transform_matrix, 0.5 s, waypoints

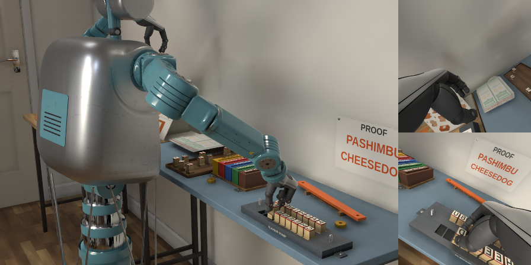R 245 -527 53, -1 34 -94, 98 -18 -8, 5, tips 16 32 124, 16 59 125, 7 45 63. L 412 250 429, 0 0 -100, -100 0 0, 39, tips 15 -19 124, 24 -74 125, 6 -74 125. Base. Camera -729 -1403 589, 61 75 -24, 77 -64 -3
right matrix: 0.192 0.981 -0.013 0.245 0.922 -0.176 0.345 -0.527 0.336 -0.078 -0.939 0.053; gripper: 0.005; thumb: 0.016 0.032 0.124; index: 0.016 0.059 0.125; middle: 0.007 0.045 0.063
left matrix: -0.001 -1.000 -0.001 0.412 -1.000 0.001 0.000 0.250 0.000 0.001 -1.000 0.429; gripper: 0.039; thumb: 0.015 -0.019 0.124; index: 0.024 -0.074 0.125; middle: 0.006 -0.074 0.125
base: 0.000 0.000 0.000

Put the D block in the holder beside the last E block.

right matrix: 0.164 0.983 0.078 0.243 0.927 -0.181 0.330 -0.527 0.338 0.018 -0.941 0.048; gripper: 0.000; thumb: 0.018 0.050 0.118; index: 0.019 0.041 0.118
left matrix: 0.000 -1.000 0.001 0.412 -1.000 0.000 -0.001 0.250 0.001 -0.001 -1.000 0.429; gripper: 0.040; thumb: 0.015 -0.020 0.124; index: 0.024 -0.074 0.126; middle: 0.006 -0.075 0.125
